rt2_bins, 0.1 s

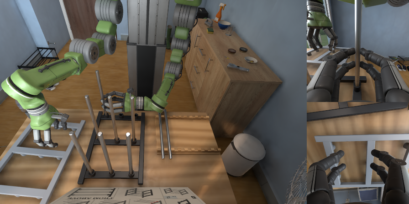R 639 -351 97, 0 0 -100, 100 -9 0, 61, tips 18 -39 147, 18 39 147, -18 39 147, -18 -39 147. L 467 -190 123, 0 -100 2, -100 0 -1, 6, tips 19 10 146, 18 -12 146, -18 -12 146, -18 11 146. Base. Camera 1008 -4 666, -71 6 -70, 2 100 6

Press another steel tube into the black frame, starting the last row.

0 128 128 128 128 128 128 130 128 128 128 128 128 128 128 128 128 128 128 128 128 128 127 128 128 128 255 128 128 128 128 128 128 128 128 128 128 128 128 128 128 128
